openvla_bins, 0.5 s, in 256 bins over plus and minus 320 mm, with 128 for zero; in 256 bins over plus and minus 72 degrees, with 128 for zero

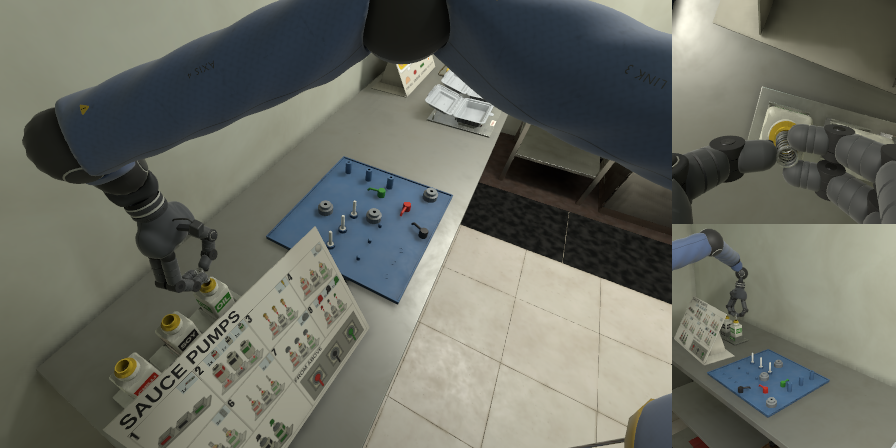R -279 104 664, 20 71 68, -32 70 -64, 5, tips 0 -17 158, 15 12 160, -15 10 160. Base. Camera 729, 1 -67 -74

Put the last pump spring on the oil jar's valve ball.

128 130 130 127 128 128 4 128 128 128 128 128 128 128 128 128 128 128 128
